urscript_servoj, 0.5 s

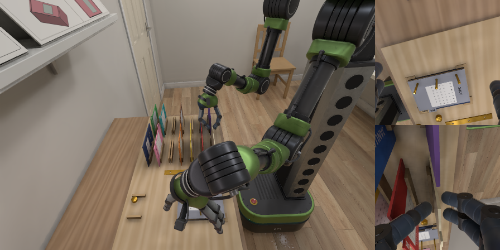R joints -39 7 117 -4 -82 -134, 432 124 909, -11 44 -89, -99 -4 10, 11, tips 0 -15 146, 12 13 147, -12 14 147. L joints 44 31 95 37 -103 132, 526 558 963, 0 -2 -100, 94 -35 0, 126, tips 0 75 145, 12 -74 147, -12 -74 147. Torso joints 583. Base. Camera 505 800 1452, 4 -79 -62, -100 0 -7
servoj([-0.6733, 0.1230, 2.0386, -0.0651, -1.4392, -2.3307]) # right
rq_move(232) # right
set_thumb([0.000, -0.015, 0.146]) # right
set_index([0.012, 0.013, 0.147]) # right
set_middle([-0.012, 0.014, 0.147]) # right
servoj([0.7667, 0.5350, 1.6505, 0.6482, -1.7925, 2.3016]) # left
rq_move(0) # left
set_thumb([0.000, 0.075, 0.145]) # left
set_index([0.012, -0.074, 0.147]) # left
set_middle([-0.012, -0.074, 0.147]) # left
set_torso([0.583])
set_base([0.000, 0.000, 0.0000])

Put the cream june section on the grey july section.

rq_move(254) # right
set_thumb([0.000, -0.007, 0.146]) # right
set_index([0.012, 0.006, 0.147]) # right
set_middle([-0.012, 0.005, 0.147]) # right
set_base([0.000, 0.000, -0.0003])
